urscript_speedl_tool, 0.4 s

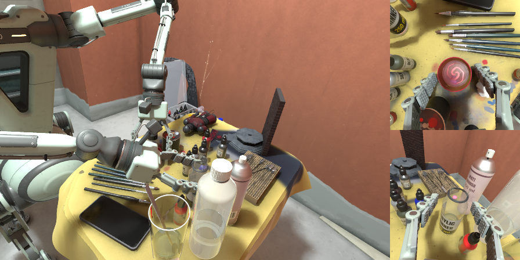R 44 362 371, 91 39 16, 17 0 -98, 73. L -90 427 516, 3 91 -42, -100 0 -9, 83. Camera 461, 5 53 84, 99 -10 0

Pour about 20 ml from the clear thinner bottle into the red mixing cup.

speedl(in_tool([0.006, 0.000, -0.084, 0.00, 0.00, 0.00]), a=5) # right
rq_move(94) # right
speedl(in_tool([-0.001, 0.001, -0.089, 0.00, 0.00, 0.00]), a=5) # left
rq_move(73) # left
